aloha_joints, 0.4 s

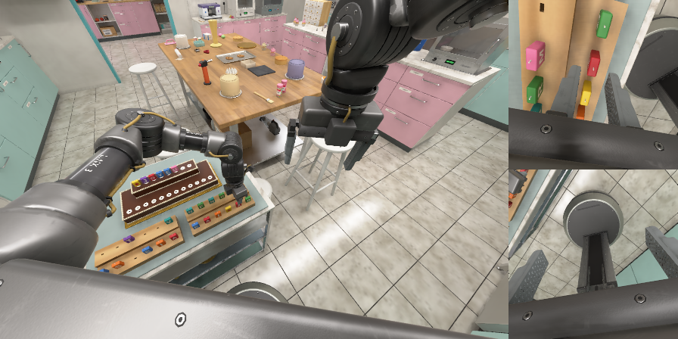R joints 156 9 -127 122 -34 44 -156, 377 -86 499, 0 0 -100, 0 -100 0, 110. L joints 81 17 -109 93 -69 -10 114, 492 133 106, 0 0 -100, -79 -62 0, 29. Torso joints 858. Camera 127 11 750, 64 9 -77, 13 -99 0
[1.418, 0.295, -1.899, 1.628, -1.205, -0.169, 1.991, 0.26, 2.719, 0.148, -2.212, 2.136, -0.599, 0.760, -2.715, 1.00, 0.858]

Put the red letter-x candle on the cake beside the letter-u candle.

[1.381, 0.290, -1.912, 1.585, -1.175, -0.188, 1.953, 0.26, 2.718, 0.146, -2.211, 2.133, -0.599, 0.761, -2.715, 1.00, 0.858]
